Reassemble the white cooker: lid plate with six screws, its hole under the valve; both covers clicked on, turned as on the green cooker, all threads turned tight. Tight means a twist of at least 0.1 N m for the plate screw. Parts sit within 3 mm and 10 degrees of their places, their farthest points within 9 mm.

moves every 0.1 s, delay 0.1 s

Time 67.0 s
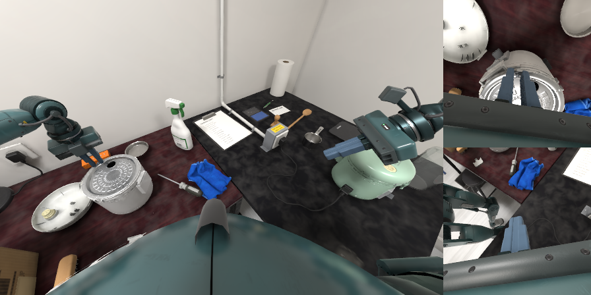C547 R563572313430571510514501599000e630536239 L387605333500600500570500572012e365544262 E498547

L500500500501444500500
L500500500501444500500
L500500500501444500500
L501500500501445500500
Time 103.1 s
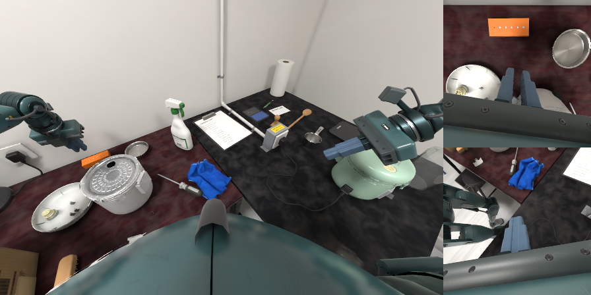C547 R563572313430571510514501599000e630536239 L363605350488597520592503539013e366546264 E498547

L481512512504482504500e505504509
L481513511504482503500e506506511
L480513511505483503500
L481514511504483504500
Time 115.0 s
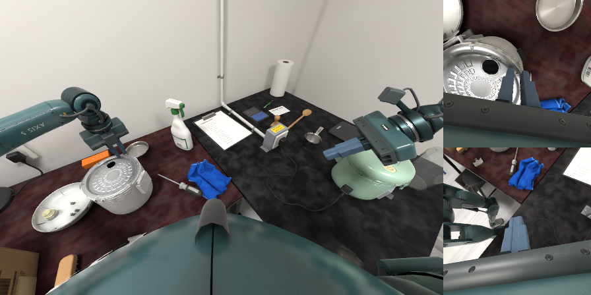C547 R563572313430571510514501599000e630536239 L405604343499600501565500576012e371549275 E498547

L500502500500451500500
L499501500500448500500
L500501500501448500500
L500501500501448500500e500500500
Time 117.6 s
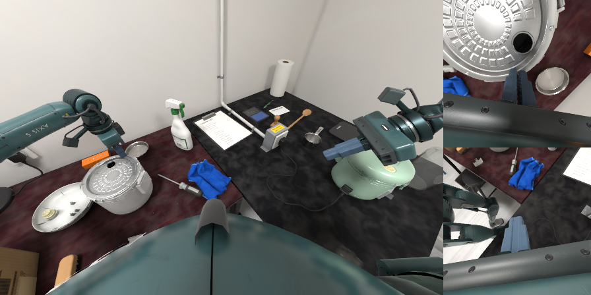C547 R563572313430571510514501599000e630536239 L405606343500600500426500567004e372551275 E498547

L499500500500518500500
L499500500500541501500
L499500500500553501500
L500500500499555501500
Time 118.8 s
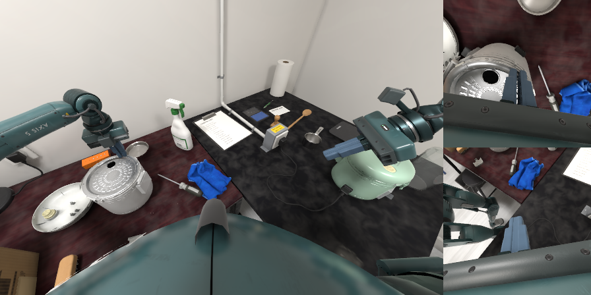C547 R563572313430571510514501599000e630536239 L405606343500600500594500533004e372550275 E498547

L499499500500556501500
L499499500500556501500
L499500500500556501500
L499499500500556501500
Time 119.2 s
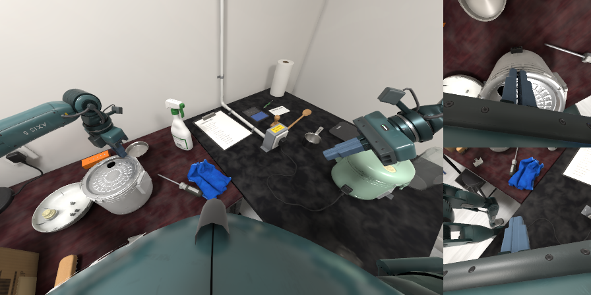C547 R563572313430571510514501599000e630536238 L405606343501600500588499452004e372549275 E498547

L499499500500557501500
L499500500500556501500
L499499500500556501500
L499499500499557501500
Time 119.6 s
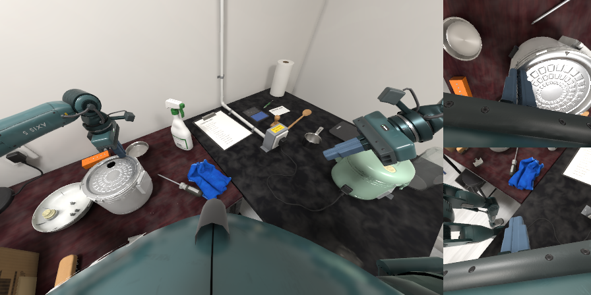C547 R563572313430571510514501599000e630536239 L405606343501600500523500403004e371549275 E498547

L499500500499556501500
L500499500500556501500
L500499500500556501500e499494500
L500500500500556501500
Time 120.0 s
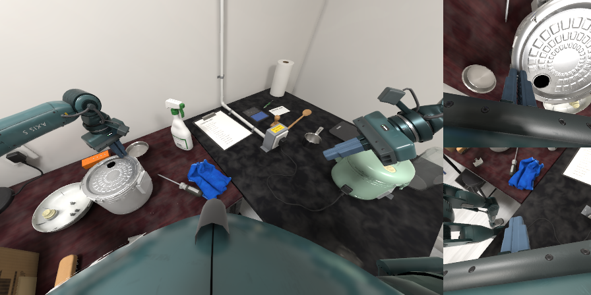C547 R563572313430571510514501599000e630536238 L405606343501600500443500418004e372548275 E498547

L500499500500556501500
L500499500500556501500
L500499500499556501500
L500500500499555501510
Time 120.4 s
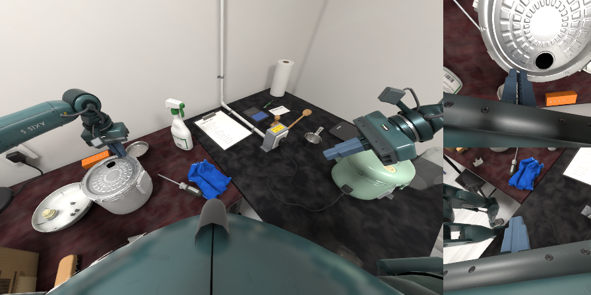C547 R563572313430571510514501599000e630536238 L405606343500600500401500487004e371547275 E498547

L500500500500537500508
L500500500500516500500
hold
L500500501500498500500
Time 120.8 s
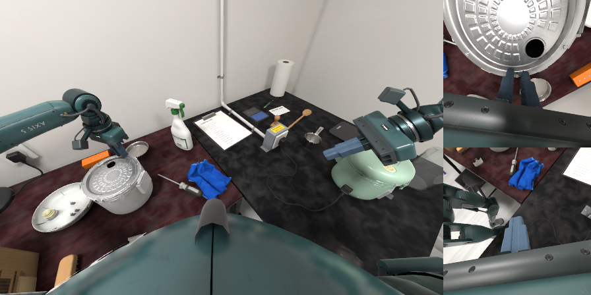C547 R563572313430571510514501599000e630536239 L405606343500600500405500531012e371547276 E498547

L500500500500481500500
L500500500501459500500
L500500500501447500500
L500500500501445500500
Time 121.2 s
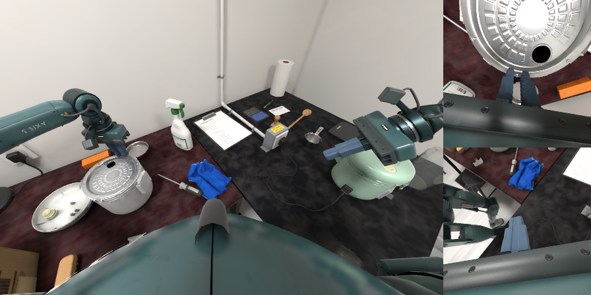C547 R563572313430571510514501599000e630536239 L405605343500600501400500491012e371547276 E498547

L500500500500445499500
L500500500500444499500e500499500
L500500500501444500500
L500500500501444500500
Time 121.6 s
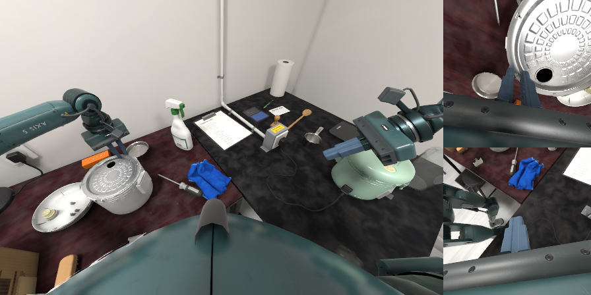C547 R563572313430571510514501599000e630536239 L405606343500600500440500420012e372548276 E498547

L500500499501444500500
L500500500501444500500
L500500500501444499500
L500500500501444499500
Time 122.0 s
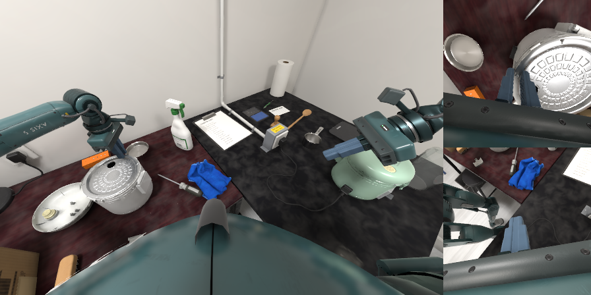C547 R563572313430571510514501599000e630536239 L405606343500600501519501402012e372549275 E498547

L500500500500444500500e500497501
L500500500500444500500
L500500500501445500500
L500500500501444500500
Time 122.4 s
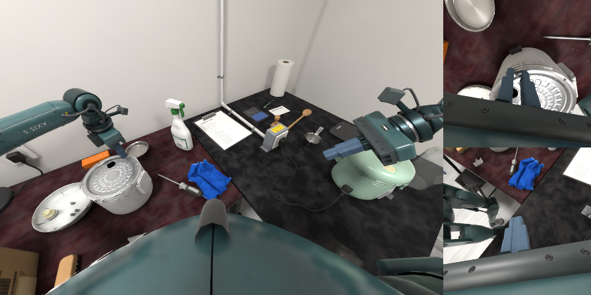C547 R563572313430571510514501599000e630536239 L405605343500600500586500449012e372548276 E498547

L500500500501444500500
L500500500501444500500
L500500500501444499500
L500500500501444499500
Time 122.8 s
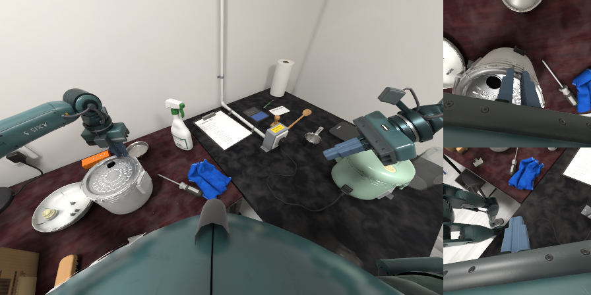C547 R563572313430571510514501599000e630536239 L405605343500600501596500529012e372549275 E498547

L500501500500444500500
L500500500500444500500
L500500500500444500500e500499500
L500500500501444500500
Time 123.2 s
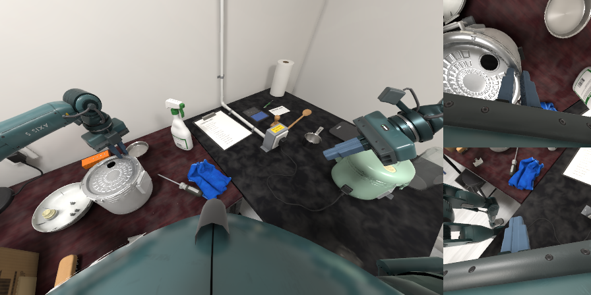C547 R563572313430571510514501599000e630536239 L405606343500600500542500591012e372551275 E498547

L500500500501444500500
L500500500501444499500
L500500500501444499500
L500500500500445500500
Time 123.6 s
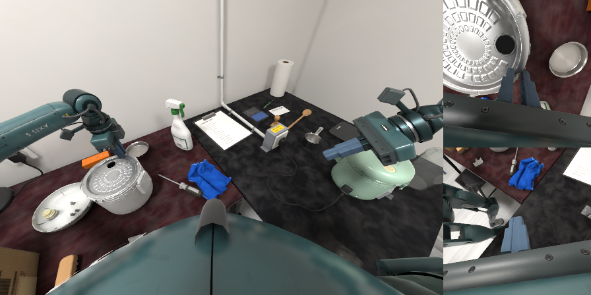C547 R563572313430571510514501599000e630536239 L405606343500600501461499592012e372551275 E498547

L500500500500463500500
hold
L500500500500497500500
hold
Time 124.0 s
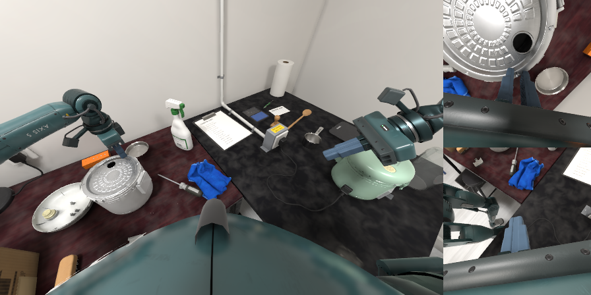C547 R563572313430571510514501599000e630536239 L405606343500600501426500567012e372552275 E498547

hold
L500500500500501500488
L500500499
hold
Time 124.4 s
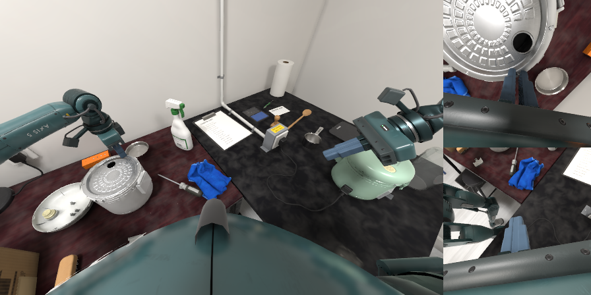C547 R563572313430571510514501599000e630536239 L405606343500600500426500567005e372552275 E498547

hold
L500500499500501500500
L500500499500519500500
L500500499499541500500
L500500499499553501500
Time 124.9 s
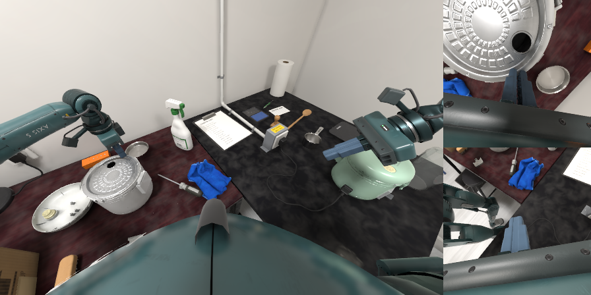C547 R563572313430571510514501599000e630536238 L405606343500600501433499574004e372552275 E498547

L500500499499556501500e499494501
L500500499499557500500
L500500499499557500500
L499500499499556500500
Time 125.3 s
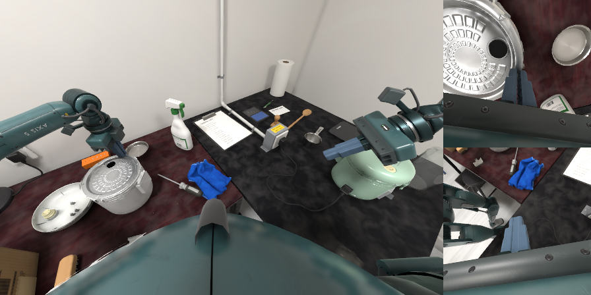C547 R563572313430571510514501599000e630536238 L405605343500600501508499600004e372550275 E498547

L499500500499556501500
L500500500499556501500
L500500500499556500500
L500500500500557500500
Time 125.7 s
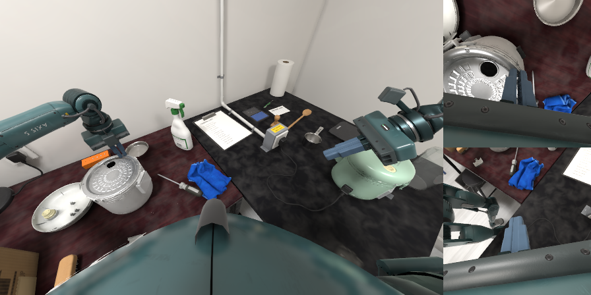C547 R563572313430571510514501599000e630536239 L405605343500600500579500561004e372550275 E498547

L500500500500556500500
L500499500499556500500
L500499500499556500500
L500499500500556500500
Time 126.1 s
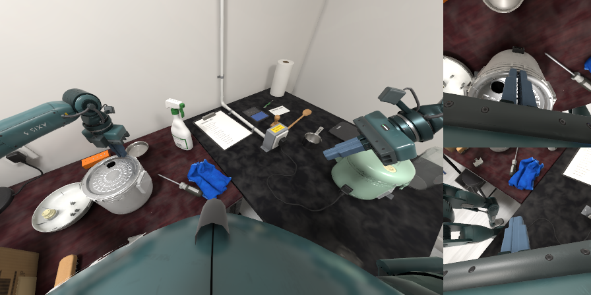C547 R563572313430571510514501599000e630536239 L405605343500600500598500482004e372549275 E498547

L500499500500556500500e499494500
L500499500500556500500
L500500500500556500500
L500500500499556501500
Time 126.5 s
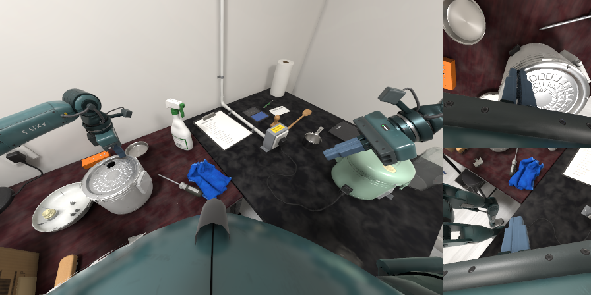C547 R563572313430571510514501599000e630536239 L405606343500600500552500415004e371548275 E498547

L500499500499555501500
L501499500499556500500
L501499500499557500500
L500499499499556500500
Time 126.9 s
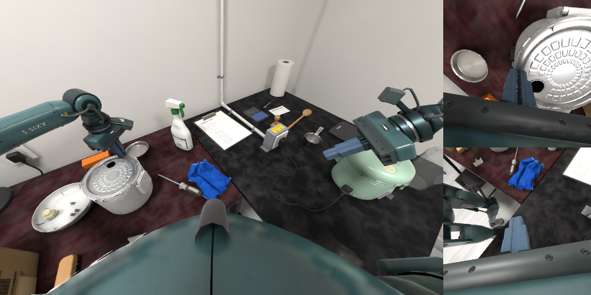C547 R563572313430571510514501599000e630536238 L405606343500600500471500404004e371548275 E498547

L500499499499555500500
L500500499499556500500
L500500500499557501500
L500500499499556501500
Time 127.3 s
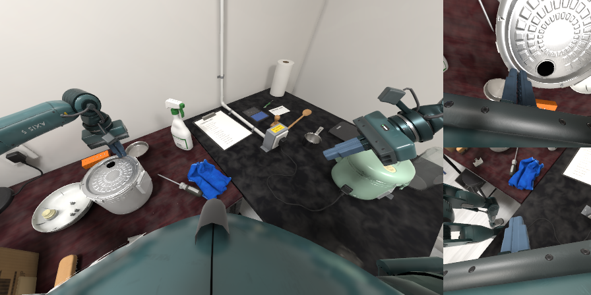C547 R563572313430571510514501599000e630536238 L405605343500600500410500457004e371547275 E498547

L500500499500554500510
L500500499500538500508
hold
L500500500500503501500
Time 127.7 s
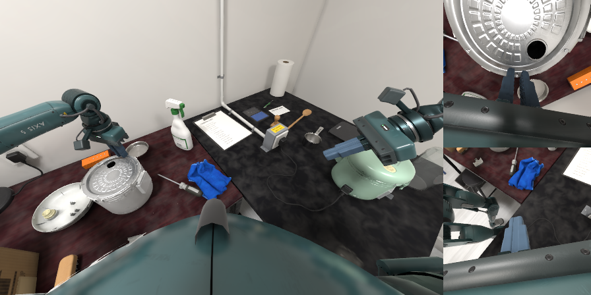C547 R563572313430571510514501599000e630536239 L405606343501600500404500528012e371547275 E498547

L500500500500499501500
L500500500500481500500e500497501
L500500500500459499500
L499499501501447500500
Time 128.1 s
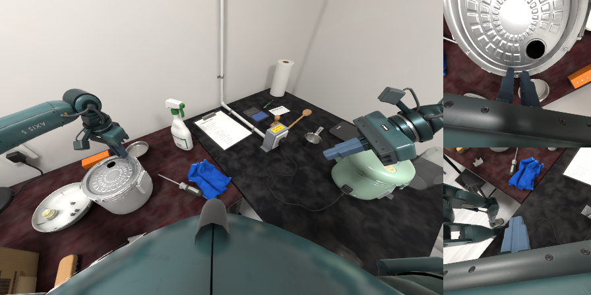C547 R563572313430571510514501599000e630536239 L405606343500600500402500520012e371547276 E498547

L500500500501444500500
L500500500501444500500
L500500500501444499500
L500500500501444499500
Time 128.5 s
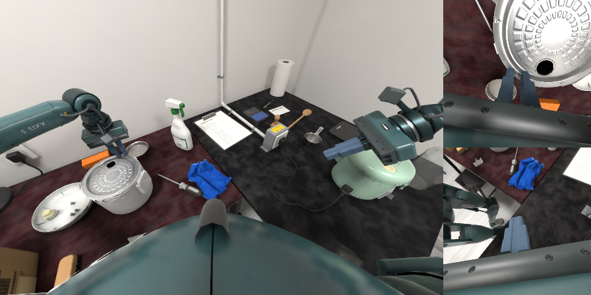C547 R563572313430571510514501599000e630536239 L405605343500600501418500443012e371547275 E498547

L500500500500444500500
L500500500500444500500e500498500
L500500500501444500500
L500500500501444500500
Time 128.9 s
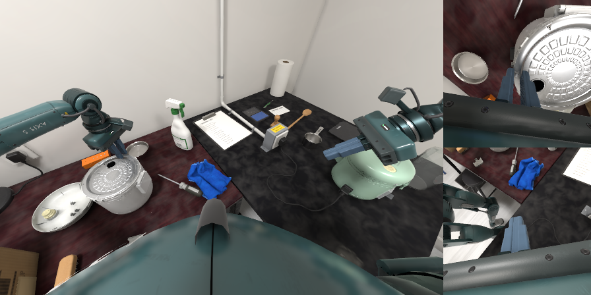C547 R563572313430571510514501599000e630536239 L405605343500600500488500401012e371548275 E498547

L500500500501444499500
L500500500501444499500
L500500500501444500500
L500500500500444500500
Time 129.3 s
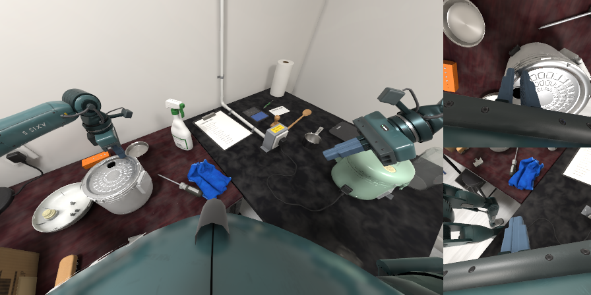C547 R563572313430571510514501599000e630536239 L405606343500600501566500424012e371549275 E498547

L500500500500444500500
L500500500501444500500e500498501
L500500500501445500500
L500500500501444500500
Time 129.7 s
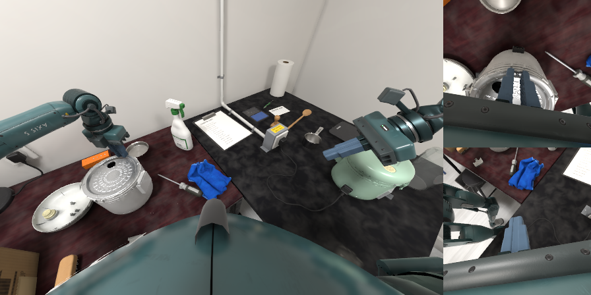C547 R563572313430571510514501599000e630536239 L405606343500600500600500498012e372549275 E498547

L500500500501444500500
L500500500501444499500
L500500500500444499500
L500500500500444500500
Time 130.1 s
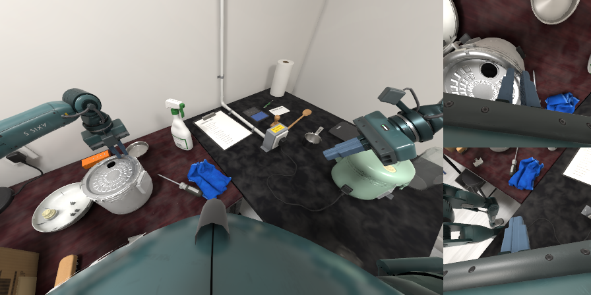C547 R563572313430571510514501599000e630536239 L405605343500600501568499573012e372550275 E498547

L500500500500444500500
L500500500501444500500
L500500500501444500500e500499500
L500500500501445500500
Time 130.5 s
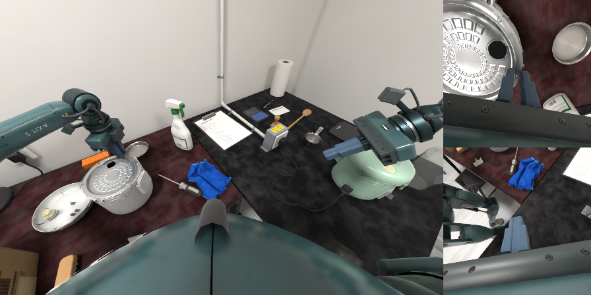C547 R563572313430571510514501599000e630536239 L405605343500600500491500600012e372551275 E498547

L500500500501446500500
L500501500500463499500
L500500500500485499500
L500500500500497500500
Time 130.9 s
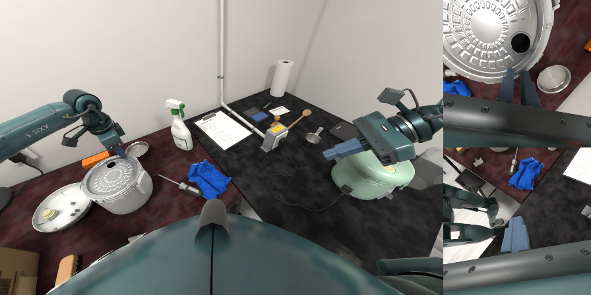C547 R563573313430571510514501599000e630536239 L405606343500600500427500569012e372552275 E498547

hold
L500500500500500500488
L500500500
hold
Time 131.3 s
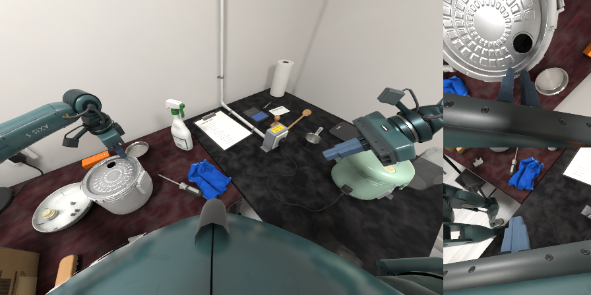C547 R563573313430571510514501599000e630536239 L405606343500600501425500567008e372552275 E498547

hold
L500500500500502500500
L500500500500519500500
L500500500499541500500
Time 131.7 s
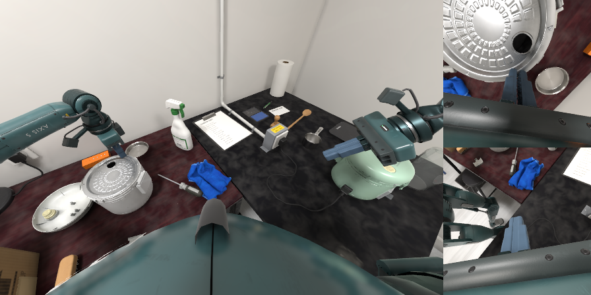C547 R563573313430571510514501599000e630536239 L405606343500600501429500570004e372552275 E498547

L500500500499552501500
L501500500500556501500
L501500500500556500500
L501500500499556500500
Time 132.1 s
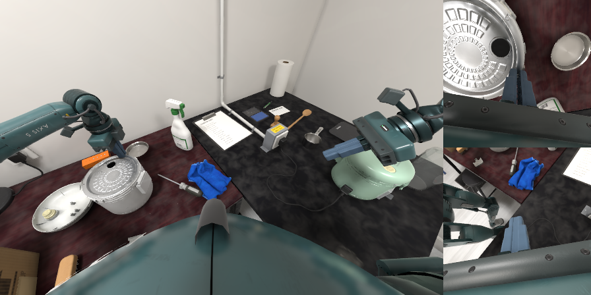C547 R563573313430571510514501599000e630536239 L405606343500600501498499600004e372551275 E498547

L500500500499556500500
L500500499499556500500
L500500499499556500500e499495500
L500500499499557501500
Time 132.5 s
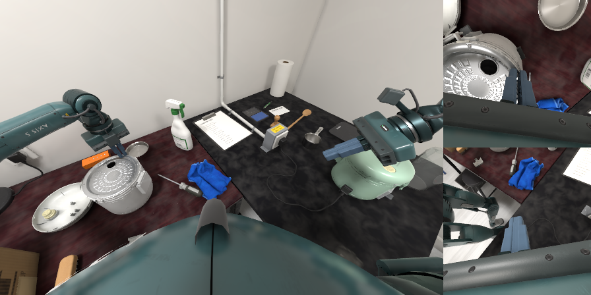C547 R563573313430571510514501599000e630536238 L405606343500600501572499569004e372551275 E498547

L500500499499557501500
L500500499499556500500
L500500499499556500500
L500500499499556500500
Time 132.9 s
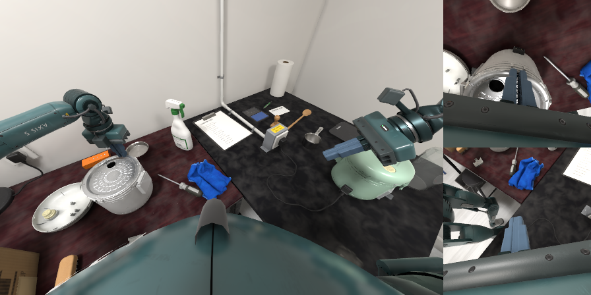C547 R563573313430571510514501599000e630536238 L405606343500600501600500492004e372550275 E498547

L500500499499556500500
L499500499499556500500
L499500499499556501500
L499500499499556501500
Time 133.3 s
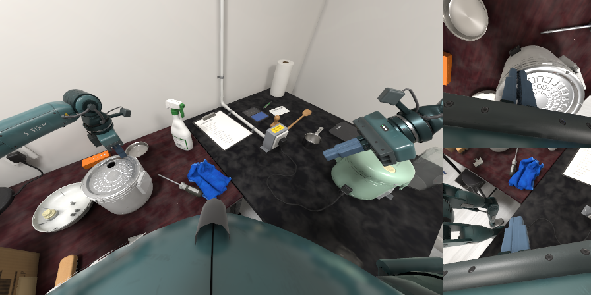C547 R563573313430571510514501599000e630536238 L405606343500600501561500421004e372549275 E498547

L499500499499556501500
L499500499499556500500
L499500500499556500500e499495500
L499500500499556501500
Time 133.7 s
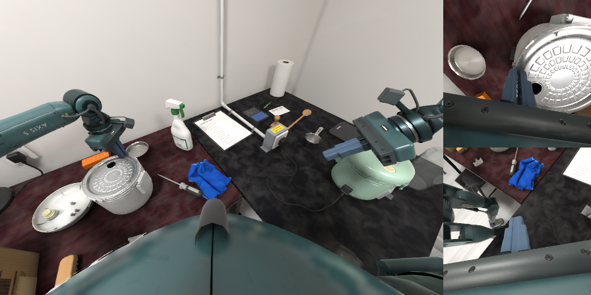C547 R563573313430571510514501599000e630536238 L405606343501600501482501402004e371549275 E498547

L499500500499556501500
L499499500500556501500
L499499500500556501500
L499500500499556501500
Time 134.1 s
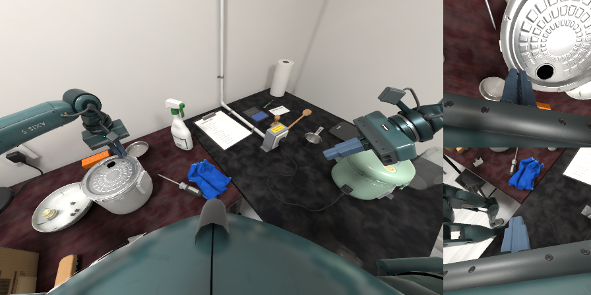C547 R563572313430571510514501599000e630536238 L405606343500600501415501448004e371547275 E498547

L500500500499556501500
L500500500500555501510
L500500500500538500508
L500500500500516500500
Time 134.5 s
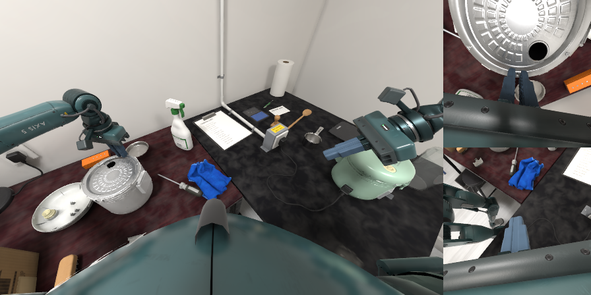C547 R563572313430571510514501599000e630536239 L405606343500600500403500524013e371547275 E498547

hold
L500500500500498500500
L500500500500481500500
L500500500500459500500
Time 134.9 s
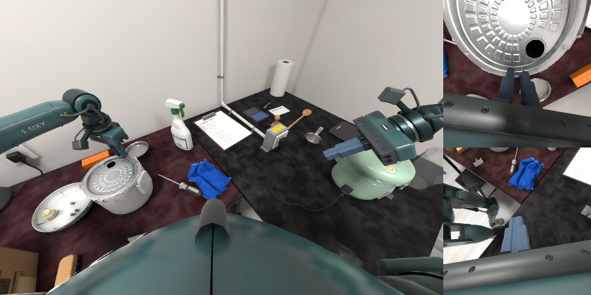C547 R563572313430571510514501599000e630536239 L405606343500600500404500527012e371547275 E498547

L500500500501447500500e500497501
L500500500501444500500
L500500500501444500500
L500500500500445500500
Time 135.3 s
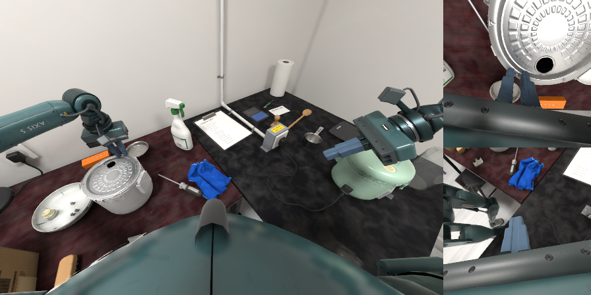C547 R563572313430571510514501599000e630536239 L405605343500600501413500451012e371546275 E498547

L500500501501444499500
L500500500501443499500
L500500499500444500500
L500500500500445500500
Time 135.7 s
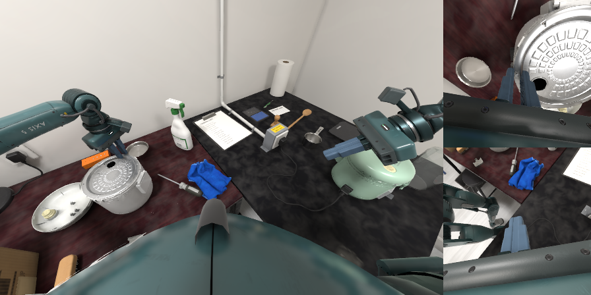C547 R563572313430571510514501599000e630536239 L405605343500600500478500402012e371548275 E498547

L500500500501444500500
L500500500501444500500
L500500500501444500500
L500500500501444500500e500499500
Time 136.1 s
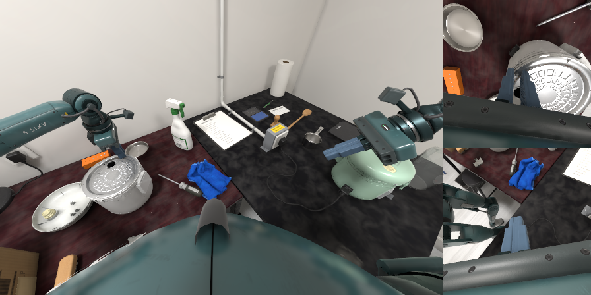C547 R563572313430571510514501599000e630536239 L405605343500600500557500418012e372549275 E498547

L500500500501444500500
L500500500501444499500
L500500500501444499500
L500500500501444500500
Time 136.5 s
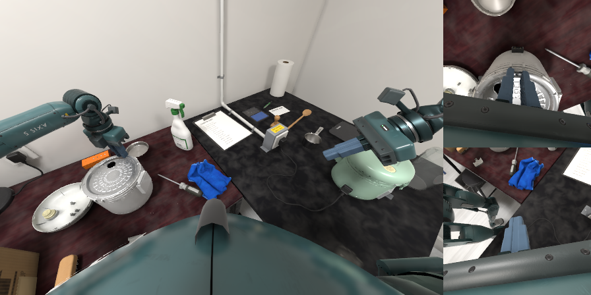C547 R563572313430571510514501599000e630536239 L405606343500600501599500488012e372549275 E498547

L500500500500444500500
L500500500500444500500e500500500
L500500500500445500500
L500500500501445500500
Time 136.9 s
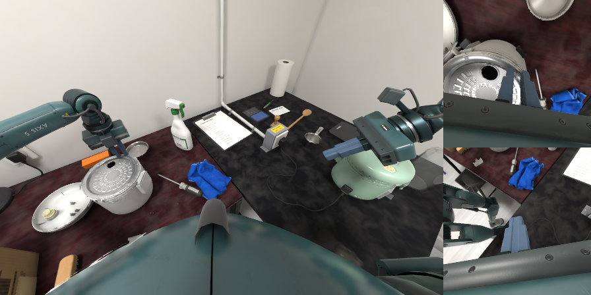C547 R563572313430571510514501599000e630536239 L405606343500600500576500565012e372550275 E498547

L500500500501444500500
L500500500501444500500
L500500500501444499500
L500500500501444499500e500498501
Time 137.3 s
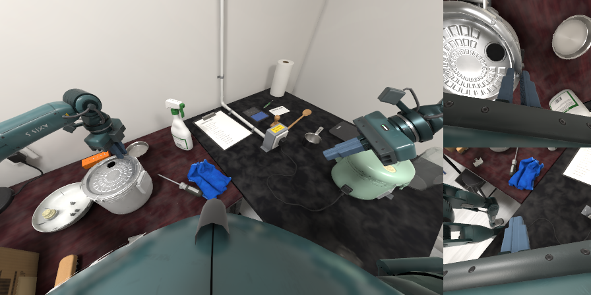C547 R563572313430571510514501599000e630536239 L405606343500600501502499600012e372551275 E498547

L500500500500444500500
L500500500500446500500
L500501500500463500500
L500500500500485500500
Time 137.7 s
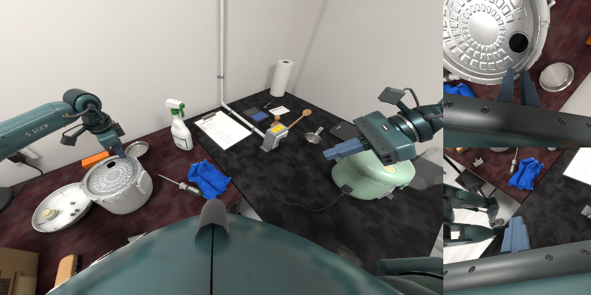C547 R563572313430571510514501599000e630536239 L405606343500600500430500571012e372551275 E498547

L500500500500497500500
hold
L500500500500500500488
hold
hold
